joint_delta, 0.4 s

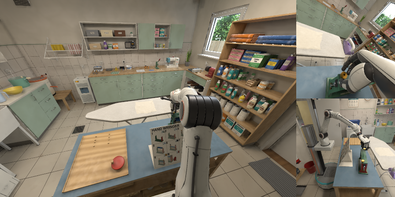R joints 21 23 95 -28 31 22, 703 -255 203, 0 0 -100, 82 -57 0, 29, tips 24 41 177, 34 94 178, 5 90 177, -14 59 88, -31 58 79. Torso joints 587. Base. Camera 30 136 816, 83 -18 -53, -21 -98 0

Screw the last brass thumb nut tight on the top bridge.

R500500500500500500484t490511499i505486499m512499499r500500499l500500500 B500500500
